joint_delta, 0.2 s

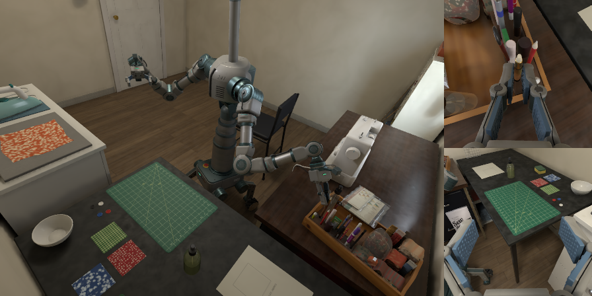R joints 41 27 2 111 -79 87 -34, 489 -151 319, 16 96 -21, 99 -17 0, 96. L joints 37 33 106 116 -10 -98 134, 5 778 141, 11 71 -69, 99 -16 0, 9. Torso joints 265. Base. Camera 756 1065 864, -45 -65 -62, -86 50 10

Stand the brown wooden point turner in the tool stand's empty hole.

L498491508497506513497491 B500500500
